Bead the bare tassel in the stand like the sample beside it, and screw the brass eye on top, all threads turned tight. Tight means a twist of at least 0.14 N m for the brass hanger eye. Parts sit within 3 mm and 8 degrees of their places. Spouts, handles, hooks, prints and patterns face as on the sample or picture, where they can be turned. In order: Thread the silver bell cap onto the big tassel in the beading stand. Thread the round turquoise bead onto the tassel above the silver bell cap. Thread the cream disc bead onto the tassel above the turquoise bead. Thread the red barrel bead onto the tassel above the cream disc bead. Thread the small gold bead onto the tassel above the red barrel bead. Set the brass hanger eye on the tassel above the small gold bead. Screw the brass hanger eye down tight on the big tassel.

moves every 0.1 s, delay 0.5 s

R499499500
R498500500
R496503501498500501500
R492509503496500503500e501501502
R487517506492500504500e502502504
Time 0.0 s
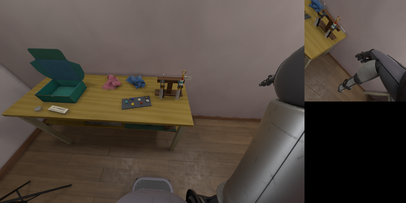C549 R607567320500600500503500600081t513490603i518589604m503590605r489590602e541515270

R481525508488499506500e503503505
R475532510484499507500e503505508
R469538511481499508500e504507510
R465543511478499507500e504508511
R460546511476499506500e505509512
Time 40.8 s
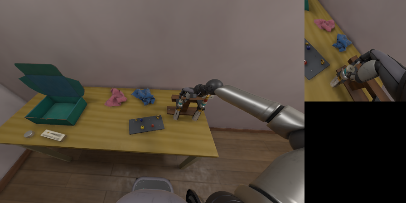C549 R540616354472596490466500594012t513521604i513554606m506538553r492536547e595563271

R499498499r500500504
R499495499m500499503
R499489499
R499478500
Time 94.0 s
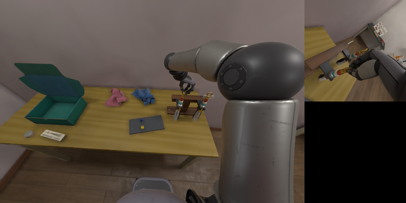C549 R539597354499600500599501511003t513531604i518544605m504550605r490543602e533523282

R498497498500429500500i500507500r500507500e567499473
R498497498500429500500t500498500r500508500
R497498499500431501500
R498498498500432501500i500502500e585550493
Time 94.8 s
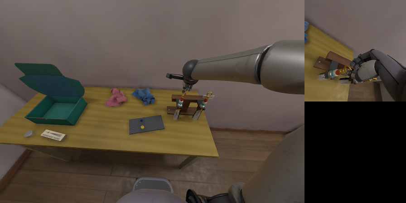C549 R539595353500600499526501596014t512526604i518552605m504554605r490553602e565520268

R500501498500432500500
R501502499501429501500
R500502499501428501500
R500501499501427501500e462521548
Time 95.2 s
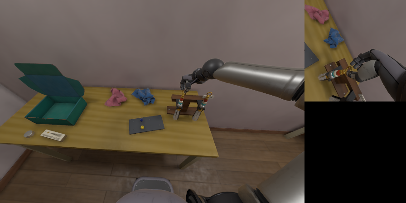C549 R538594353500600499453501588016t512525604i518554605m504554605r490555602e586540269

R498501499500438501500
R498500499500460501500
hold
hold
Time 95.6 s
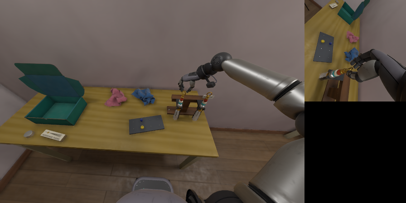C549 R539595352501600499405501530017t512525604i518554605m503554605r490555602e584551281

hold
hold
R499501499500523499500t500502500i500497500m500497500r500497500
R499501500500546499500t500504500i500496500m500496500r500495500
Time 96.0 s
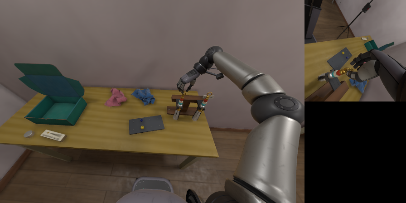C549 R539596352500600500406500466017t512525604i518554605m503554605r490555602e574556291

R500501498500565499500i500496500m500496500
R499500497501571500500t500503500i500495500m500496500r500495500e539486453
R497501498501571500500t500499500i500495500m500501500r500495500
R496501500501570501500i500495500r500495500
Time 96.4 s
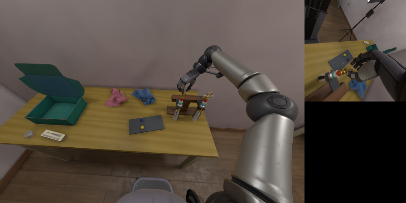C549 R539596352500600500406500465016t512525604i518554605m503554605r490555602e574555291

R496501501501567501500i500495500m500501500r500495500
R496501501501564501500i500496500r500497500e474443480
R497500501500563501500t501506499i499497499m500498500
R498500501500563501500t502507498i499498498
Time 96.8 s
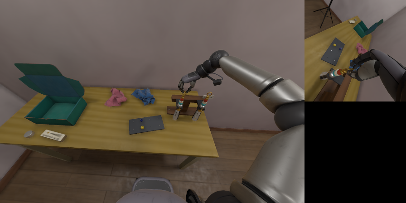C549 R540596352502600499406502534010t512528604i518549605m503551605r489549602e587550276

R500500501500564501500t502507498m500497499e419442500
R501500501501567500500t502507499i500497499m500496499r500499500e413457507
R501499502501570499500t501507499i500496499
R501499502501572499500t501508498i500495498
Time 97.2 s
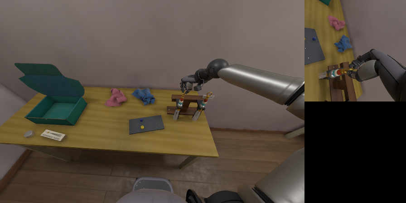C549 R538597353501600499456501590008t512527604i518543606m504552605r489544602e581533269

R500500502501573499500t501510497i499494498m500495499r500499500e435506527
R499500501501572500500t501511496i499493497m500495498
R498500500500563500500t501512496i499492497m500494498
R498500499500541500500t502513496r500499500
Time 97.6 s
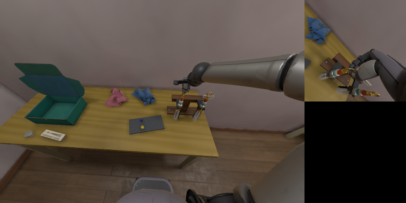C549 R539597353499600499529502596005t512530604i517544605m503551605r489543602e554517270

Rt502514495i500491496
R499500498500506500500
hold
Rt502514495i499491496m501494498
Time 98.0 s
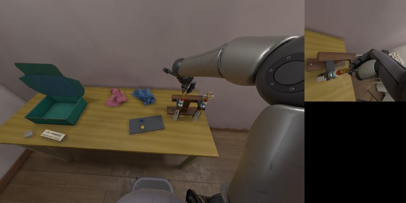C549 R540596354499600500586501551004t512531604i517543605m503550605r489542602e538518276

R499500500500499500500t502512496i499492497m501495498
R499499500500494500500t501505499i499497499m500498499
R499499500500486500500t500499500i500501500m499501500
R500498500500468500500t500498500i500502500m499502500r500502500
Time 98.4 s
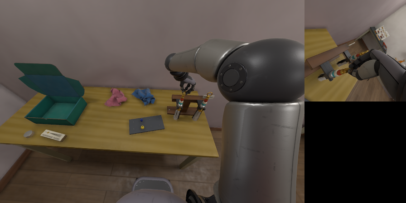C549 R540596353499600500599501517002t512531604i518542605m503550605r489541602e532522281

R500497499500450500500t500497500i500503500m500504500r500504500
R500496499500436500500t500496500i500504500m500505500r500505500
R499496498500431500500t500496500i500508500m500503500r500510500e558488472
R498497498500429501500m500501500e573501477
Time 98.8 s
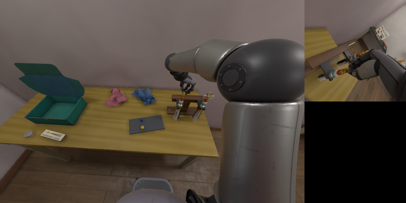C549 R540596354499600500598501520003t512530604i518543605m503550605r489541602e532521280

R497497498500429501500i500506500m501499500r500508500
R497498498500430501500t501499500r500504500e593538489
R498498498501432500500i499502500e592558496
R500498499501434500500
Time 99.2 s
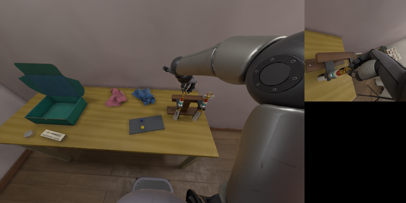C549 R540596354499600499572501570011t512527604i518547605m503554605r489546602e544516272

R502499499501435500500
R502500499501434500500
R501501498501431500500
R501501498501429501500
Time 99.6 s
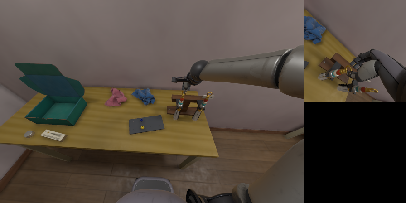C549 R538595353500600498498502600016t512525604i518554605m503554605r489554602e573525268

R500501499500428501500
R499501499500427501500
R499502499500427501500
R499501499500438501500
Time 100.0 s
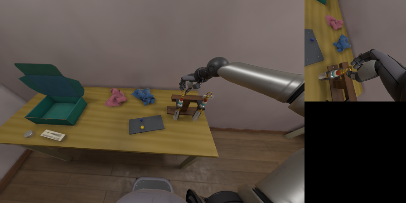C549 R539595353501600498430502571017t513525604i517554605m504554605r489555602e587545273

R499500499500460501500
R499499498
hold
hold
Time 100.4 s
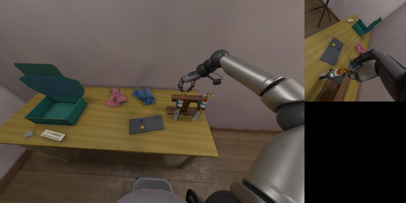C549 R540596353501600499400501496017t513525604i517554605m504554605r489555602e577553287

hold
R498500500501522499500t500502500i500497500m500497500r500497500e522498485
R498501500501544499500t500504500i500496500m500495500r500495500
R499500498501562499500i500496500r500495500
